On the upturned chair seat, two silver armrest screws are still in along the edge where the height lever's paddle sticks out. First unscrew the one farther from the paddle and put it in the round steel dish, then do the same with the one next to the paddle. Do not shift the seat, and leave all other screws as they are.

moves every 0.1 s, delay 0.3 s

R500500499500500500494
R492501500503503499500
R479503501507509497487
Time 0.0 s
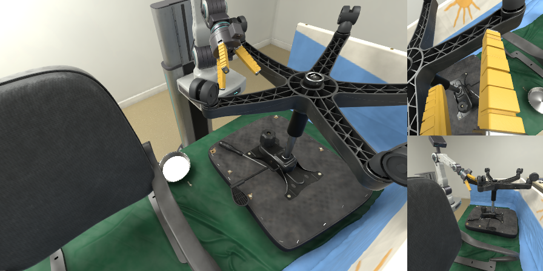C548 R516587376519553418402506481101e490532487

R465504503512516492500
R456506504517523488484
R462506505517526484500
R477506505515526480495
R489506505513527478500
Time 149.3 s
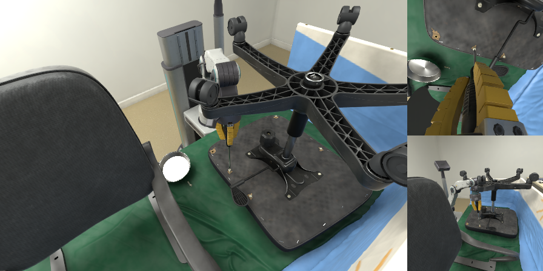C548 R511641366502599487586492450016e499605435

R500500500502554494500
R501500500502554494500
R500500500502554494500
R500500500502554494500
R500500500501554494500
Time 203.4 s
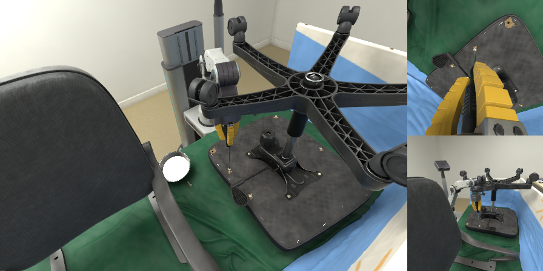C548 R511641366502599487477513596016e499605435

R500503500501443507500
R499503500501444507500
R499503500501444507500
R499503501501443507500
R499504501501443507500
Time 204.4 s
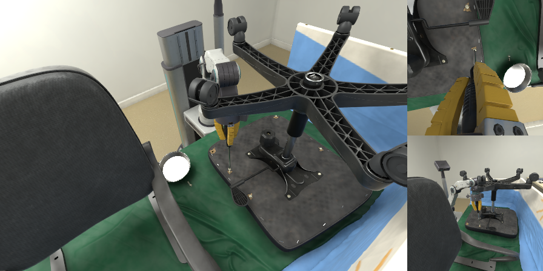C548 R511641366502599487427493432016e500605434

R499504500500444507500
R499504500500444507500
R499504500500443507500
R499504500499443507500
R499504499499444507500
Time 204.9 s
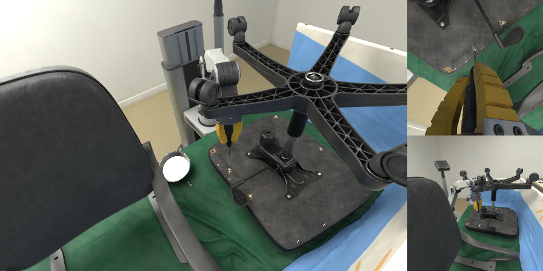C548 R511641366502599487522487403016e500605435

R499504499499444507500
R499504499499447507500
R499504499500466505500
hold
hold
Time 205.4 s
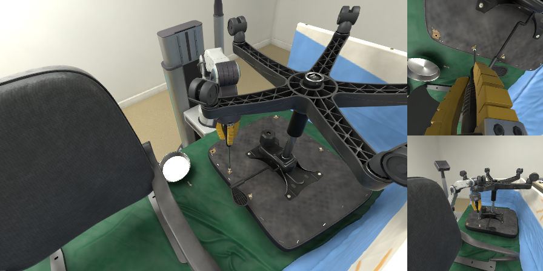C548 R511641366502599487595494470016e499605435

hold
R499499499501505499500
R499495500501513498500
R499495500501529496500
R500497500502545494500
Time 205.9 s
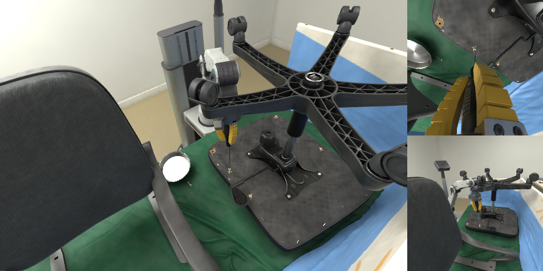C548 R511641366502599487599496488016e499605435

R500500500502552494500
R500500500502554494500
R500500500502554494500
R500500500502554494500
R500500500502554494500
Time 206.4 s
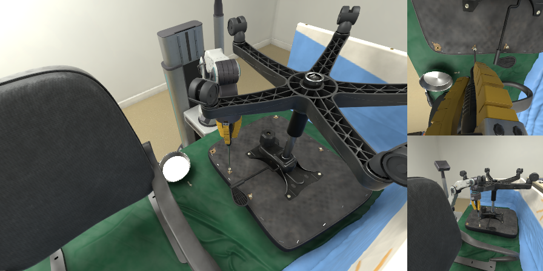C548 R510639366502599488567490426016e500606434

R500500500502554494500
R500500500502554494500
R500499500502554494500
R500499500501554494500
R500500500501554494500
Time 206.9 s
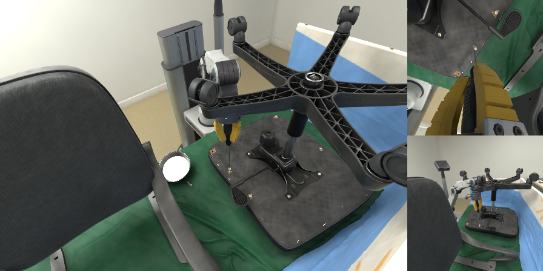C548 R510639366502599489471490405016e500606433

R500500500501554494500
R500500500501554494500
R500500500501554494500
R500500500501554494500
R501500500501554494500
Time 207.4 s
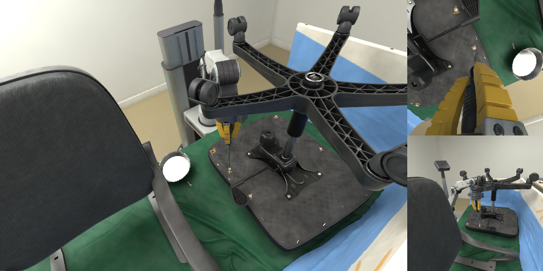C548 R510639366502599489403499475016e500606432

R501499500500554494500
R500499500500554493500
R499500500500554493500
R500500499501554493500
R500500500501554493500
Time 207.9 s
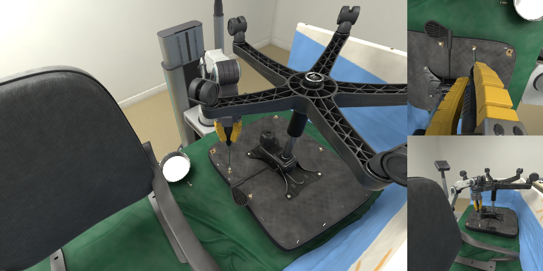C548 R511639366502599488428510569016e500606433

R500500500501554493500
R499499500501550493500
R500499499501531496500
R500500500500512498500
hold
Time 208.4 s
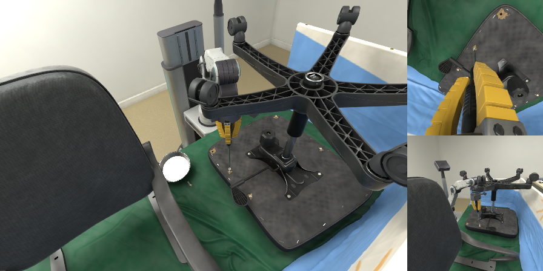C548 R511639366502599487521512597016e500605434

R500500500500500500500
hold
hold
hold
R499502500
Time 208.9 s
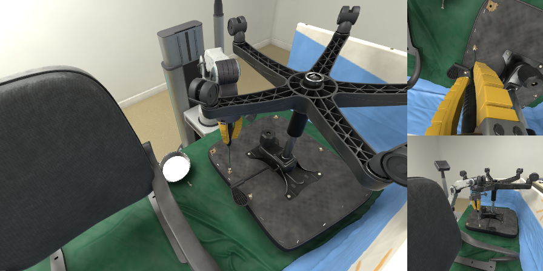C548 R511639366502599487540511591016e499605435

R499504499
R500505499500496500500
R500505499499477503500
R500505499499457506500
R501505498500447507500
R501504498500444507500
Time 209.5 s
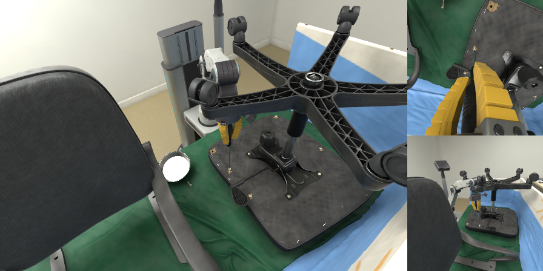C548 R510640366502599487537511592016e499605435

R501505498500444507500
R500505499500444507500
R500505499500444507500
R500505499500444507500
R500505499501444507500
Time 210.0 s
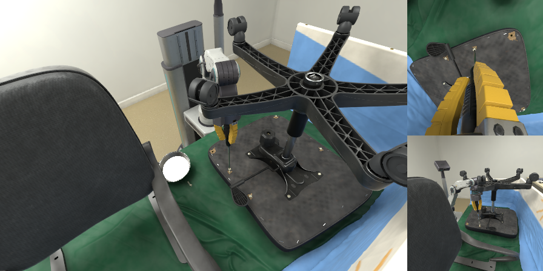C548 R510640366502599487448512584016e499605434

R500505499501444507500
R500505499500444507500
R500505499500444507500
R500505499500444507500
R500505499500444507500
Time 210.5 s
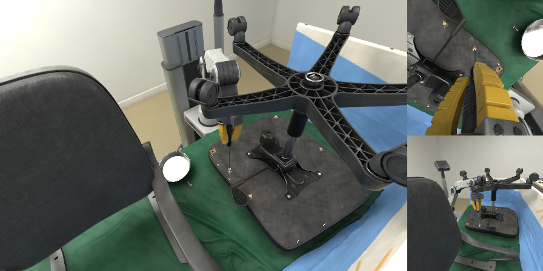C548 R510640366502599488400502497016e500606434

R500505499500444507500
R500505499500444507500
R500505499500445507500
R500505499499445507500
R500505499499444507500
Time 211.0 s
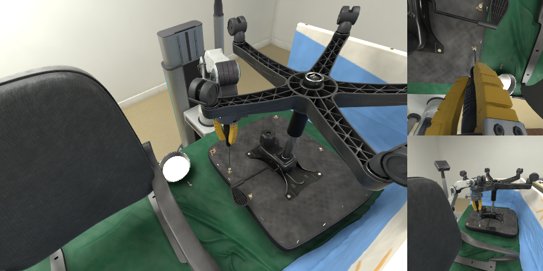C548 R510640366502599488452490413016e500606434

R500505499499444507500
R500505498499444507500
R500505498499444507500
R500505498498444507500
R500505498498448507500
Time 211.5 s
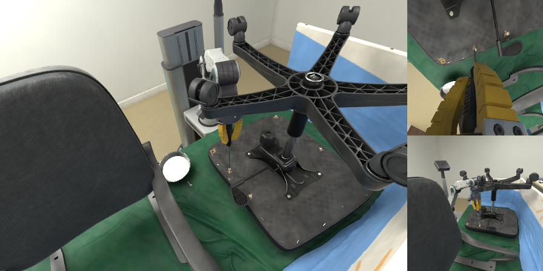C548 R510640366502599487551488415016e499605434

R500505498499467504500
hold
hold
hold
R500499498501505499500
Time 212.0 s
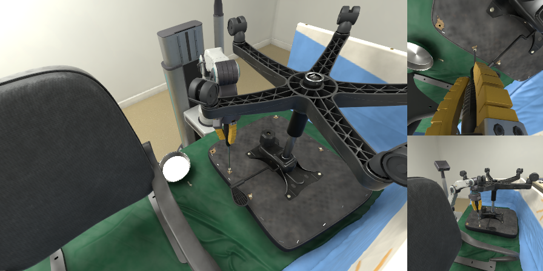C548 R510640367502599487599496487016e499605435

R500495498501513498500
R500495499501530496500
R500497501501545494500
R500499500502552494500
R500500500502554494500
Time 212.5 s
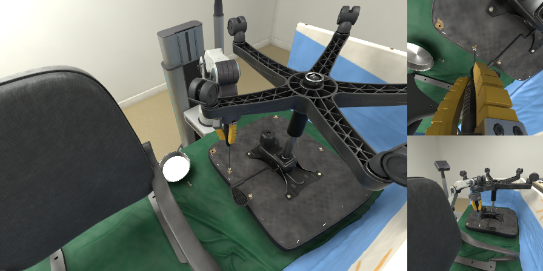C548 R510639366502599487598495480016e499606434

R500501500502554494500
R500499500502554494500
R500499500502554494500
R500500500502554494500
R500500500502554494500
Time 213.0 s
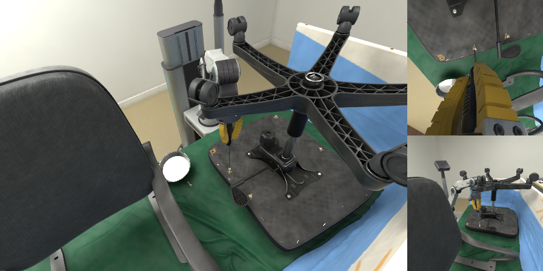C548 R510639366502599488541488409016e500606433

R500500500502554494500
R500500500501554494500
R500500500501554494500
R500500500501554494500
R500500500501554494500
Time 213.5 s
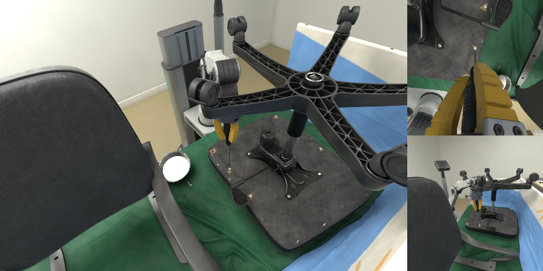C548 R510639366502599489443492418016e500607432

R500500500501554494500
R500500500501554494500
R500500500501554494500
R500499500500554494500
R500499499500554493500
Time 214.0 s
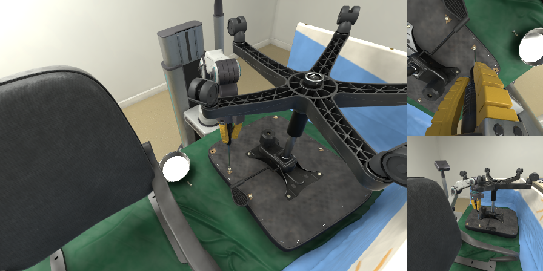C548 R510639366502599489400502505016e500607432

R500500500501554493500
R500500500501554493500
R500500500501554493500
R500500500501554493500
R500500499501550493500
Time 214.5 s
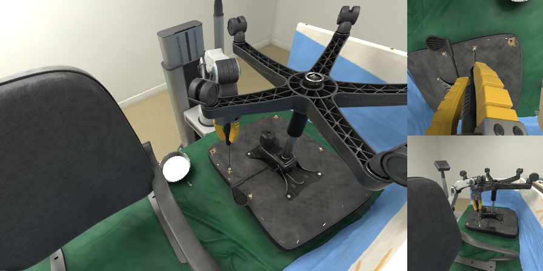C548 R510639366502599488453512587016e500606433

R500499500500531496500
R500499500500511498500
R500500500500502500500
hold
hold
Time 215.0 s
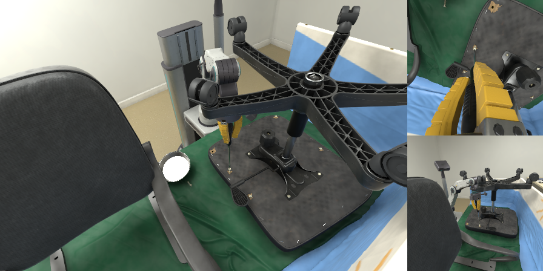C548 R511639366502599487538511592016e500605434

R499501500500500500500
R499503500
R500505499
R500506499500496500500
R500504499500477503500
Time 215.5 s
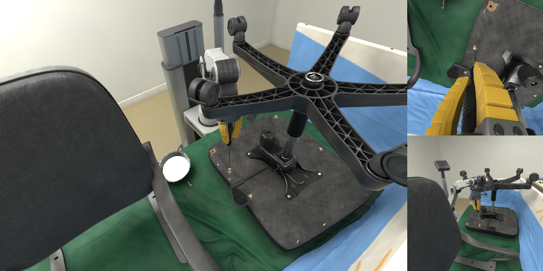C548 R510639366502599487539511591016e499605434

R500501500499457506500
R500501500499447507500
R499502500499445507500
R500502500500445507500
R500502500500444507500
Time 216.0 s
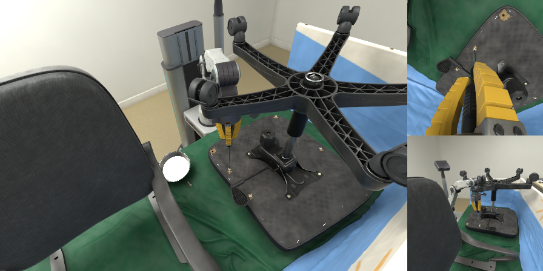C548 R511641366502599487497513599016e499605435

R499502500501444507500
R499502500501444507500
R499502500501444507500
R499502501500444507500
R499502501500445507500
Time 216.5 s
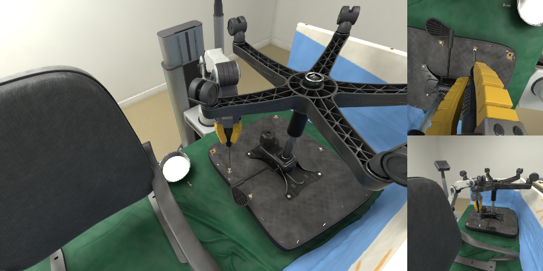C548 R511641366502599487412508547016e499605435

R499502501501445507500
R499502500501444507500
R499502501500444507500
R499502501500444507500
R499502501500444507500
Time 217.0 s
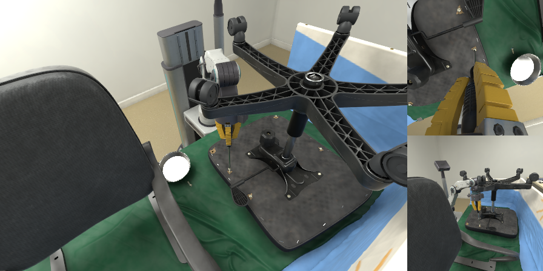C548 R511641366502599488414495449016e500605434

R499502500500444507500
R499503500500445507500
R499503500500445507500
R499503500499444507500
R499503500499444507500
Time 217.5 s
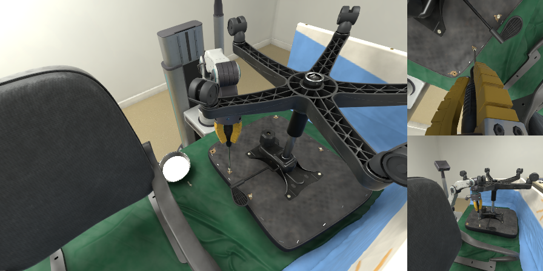C548 R511641366502599487502487401016e500605434

R499503500499444507500
R499503500499444507500
R499503499499448507500
R499503499500468504500
R499503499500488502500
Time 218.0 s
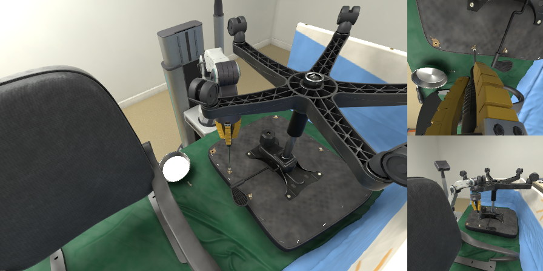C548 R511640366502599487587492452016e499605435

hold
R499503499501500500500
hold
hold
R499498500501506499500
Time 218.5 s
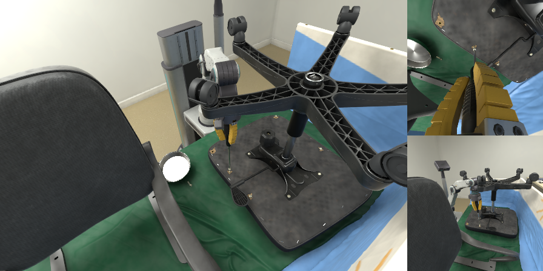C548 R511640366502599486599496490016e499604436

R499495500501514498500
R499494500502530496500
R500497500502545494500
R500500500502553494500
R500500500502554494500
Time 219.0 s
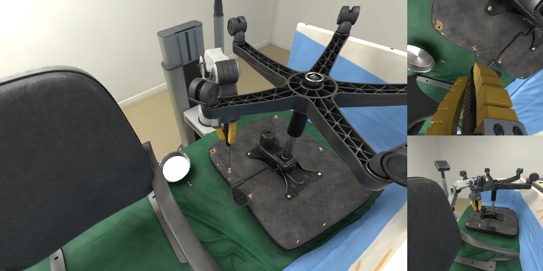C548 R510639366502599487597495474016e499605435

R500500500502554494500
R500500500502554494500
R500500500502554494500
R500500500502554494500
R500500500501554494500
